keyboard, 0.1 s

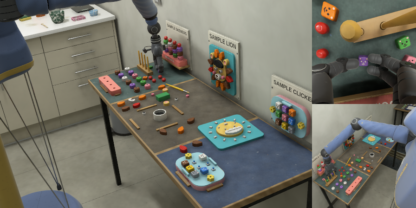R -79 922 2269, 3 100 2, -13 -1 99, 18, tips 0 -22 159, 15 18 160, -15 18 160. Base. Camera 1735, -5 45 89, 99 11 0

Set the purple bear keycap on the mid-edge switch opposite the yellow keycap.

> r1 x15 thumb 0 2 -1 index 0 -1 -1 middle 0 -2 -1
